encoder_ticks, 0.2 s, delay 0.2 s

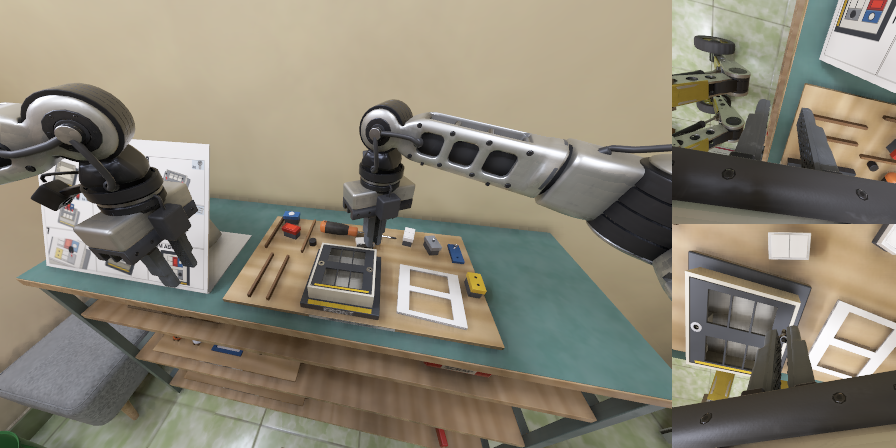R joints 93 11 -85 80 -88 97 -139, 465 -2 913, 0 -1 -100, 47 -88 0, 8. L joints 111 77 -95 131 -76 99 -36, 311 287 942, 0 1 -100, 100 -1 0, 28. Torso joints 319. Base. Camera 125 14 1205, 78 13 -61, 17 -99 0
3106,2177,1084,2963,1046,3148,468,8,3316,2922,966,3537,1183,3175,1642,28,319,0,0,2048

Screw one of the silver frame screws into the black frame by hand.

3106,2026,1081,2889,1040,3136,381,0,3316,2922,966,3537,1183,3174,1642,28,319,0,0,2048
